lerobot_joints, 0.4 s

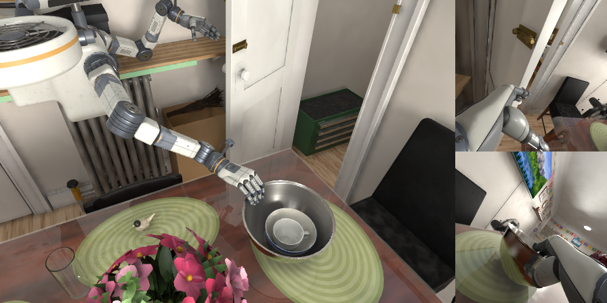R joints 20 89 -58 85 -6 -57 128, 383 -670 100, 28 -57 -77, 35 -69 63, 0, tips 19 42 120, 24 56 123, 5 53 124, -12 54 120, -26 64 109. L joints 55 24 -20 111 53 -84 78, 511 27 349, 12 -83 -54, -98 -17 4, 96, tips 15 12 123, 21 -106 124, 4 -106 125, -13 -107 122, -28 -104 102. Torso joints 620. Camera 34 -1181 807, 33 69 -65, 90 -43 0
{"right_j1.pos": 19.6, "right_j2.pos": 89.2, "right_j3.pos": -58.3, "right_j4.pos": 85.0, "right_j5.pos": -6.5, "right_j6.pos": -56.5, "right_j7.pos": 127.6, "right_grip.pos": 0, "right_thumb_x.pos": 19.1, "right_thumb_y.pos": 42.0, "right_thumb_z.pos": 120.5, "right_index_x.pos": 24.5, "right_index_y.pos": 55.9, "right_index_z.pos": 122.9, "right_middle_x.pos": 4.6, "right_middle_y.pos": 52.5, "right_middle_z.pos": 123.8, "right_ring_x.pos": -12.2, "right_ring_y.pos": 53.7, "right_ring_z.pos": 120.0, "right_little_x.pos": -26.5, "right_little_y.pos": 64.1, "right_little_z.pos": 108.8, "left_j1.pos": 55.4, "left_j2.pos": 23.7, "left_j3.pos": -20.1, "left_j4.pos": 110.7, "left_j5.pos": 52.6, "left_j6.pos": -84.5, "left_j7.pos": 77.9, "left_grip.pos": 100, "left_thumb_x.pos": 15.0, "left_thumb_y.pos": 12.0, "left_thumb_z.pos": 123.1, "left_index_x.pos": 21.1, "left_index_y.pos": -105.6, "left_index_z.pos": 124.2, "left_middle_x.pos": 4.0, "left_middle_y.pos": -106.2, "left_middle_z.pos": 125.3, "left_ring_x.pos": -12.6, "left_ring_y.pos": -106.9, "left_ring_z.pos": 121.5, "left_little_x.pos": -28.1, "left_little_y.pos": -104.4, "left_little_z.pos": 102.2, "t1.pos": 620.5}

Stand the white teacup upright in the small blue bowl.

{"right_j1.pos": 19.9, "right_j2.pos": 88.4, "right_j3.pos": -57.9, "right_j4.pos": 83.0, "right_j5.pos": -7.2, "right_j6.pos": -55.6, "right_j7.pos": 127.3, "right_grip.pos": 0, "right_thumb_x.pos": 18.8, "right_thumb_y.pos": 70.3, "right_thumb_z.pos": 104.4, "right_index_x.pos": 20.4, "right_index_y.pos": 39.7, "right_index_z.pos": 115.6, "right_middle_x.pos": 4.9, "right_middle_y.pos": 41.5, "right_middle_z.pos": 117.7, "right_ring_x.pos": -12.1, "right_ring_y.pos": 52.2, "right_ring_z.pos": 119.4, "right_little_x.pos": -26.7, "right_little_y.pos": 60.5, "right_little_z.pos": 108.5, "left_j1.pos": 55.4, "left_j2.pos": 23.7, "left_j3.pos": -20.1, "left_j4.pos": 110.7, "left_j5.pos": 52.6, "left_j6.pos": -84.5, "left_j7.pos": 77.9, "left_grip.pos": 100, "left_thumb_x.pos": 15.0, "left_thumb_y.pos": 12.0, "left_thumb_z.pos": 123.1, "left_index_x.pos": 21.1, "left_index_y.pos": -105.6, "left_index_z.pos": 124.2, "left_middle_x.pos": 4.0, "left_middle_y.pos": -106.2, "left_middle_z.pos": 125.3, "left_ring_x.pos": -12.6, "left_ring_y.pos": -106.9, "left_ring_z.pos": 121.5, "left_little_x.pos": -28.2, "left_little_y.pos": -104.4, "left_little_z.pos": 102.2, "t1.pos": 620.6}
